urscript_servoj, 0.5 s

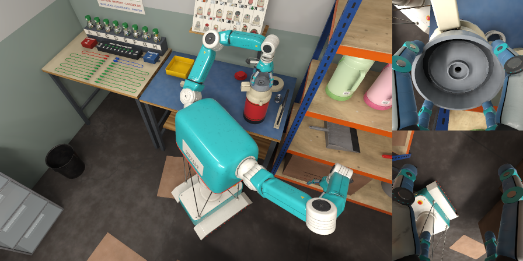R joints 18 122 -24 120 -68 66 4, 335 -500 822, 0 -1 -100, -95 -30 0, 126, tips 0 -72 124, 72 0 123, 0 73 123, -73 0 123. L joints 139 50 -92 86 -46 97 154, 416 90 1084, -1 0 -100, 0 100 0, 112, tips 0 63 124, 62 0 124, 0 -63 124, -63 0 124. Torso joints 273. Base. Camera -360 -549 2019, 27 50 -82, 83 -55 -6
servoj([0.3139, 2.1337, -0.4132, 2.0958, -1.1802, 1.1557, 0.0663]) # right
rq_move(0) # right
set_thumb([0.000, -0.072, 0.124]) # right
set_index([0.072, 0.000, 0.123]) # right
set_middle([0.000, 0.073, 0.123]) # right
set_ring([-0.073, 0.000, 0.123]) # right
servoj([2.4249, 0.8801, -1.6052, 1.5043, -0.7946, 1.6903, 2.6834]) # left
rq_move(29) # left
set_thumb([0.000, 0.063, 0.124]) # left
set_index([0.062, 0.000, 0.124]) # left
set_middle([0.000, -0.063, 0.124]) # left
set_ring([-0.063, 0.000, 0.124]) # left
set_torso([0.273])
set_base([0.000, 0.000, 0.0000])

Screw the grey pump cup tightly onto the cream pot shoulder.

servoj([0.3122, 2.1302, -0.4096, 2.0936, -1.1820, 1.1593, 0.0671]) # right
set_index([0.073, 0.000, 0.123]) # right
set_middle([0.000, 0.073, 0.124]) # right
servoj([2.4165, 0.8841, -1.6063, 1.5178, -0.7987, 1.6763, 2.6865]) # left
rq_move(59) # left
set_thumb([0.000, 0.031, 0.124]) # left
set_index([0.014, -0.002, 0.118]) # left
set_middle([0.001, -0.014, 0.118]) # left
set_ring([-0.014, -0.002, 0.119]) # left
set_base([0.000, 0.000, 0.0001])
